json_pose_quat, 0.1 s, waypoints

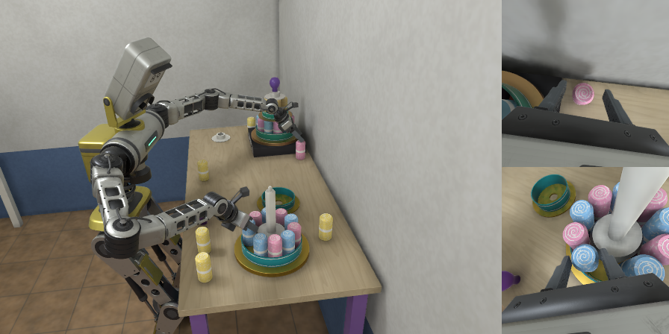R 462 -142 902, 36 54 -76, 83 -56 0, 54. L 621 544 922, 64 9 -76, 15 -99 0, 68. Base. Camera 651 -1176 1707, -14 86 -48, 99 14 -5
{"right": {"position": [0.462, -0.142, 0.902], "rotation": [0.162, -0.828, -0.441, -0.304], "gripper": 0.054}, "left": {"position": [0.621, 0.544, 0.922], "rotation": [0.024, -0.937, -0.069, -0.342], "gripper": 0.068}, "base": [0.000, 0.000, 0.000]}

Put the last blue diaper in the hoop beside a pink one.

{"right": {"position": [0.462, -0.142, 0.915], "rotation": [0.162, -0.829, -0.442, -0.304], "gripper": 0.052}, "left": {"position": [0.621, 0.544, 0.905], "rotation": [0.024, -0.937, -0.069, -0.343]}}
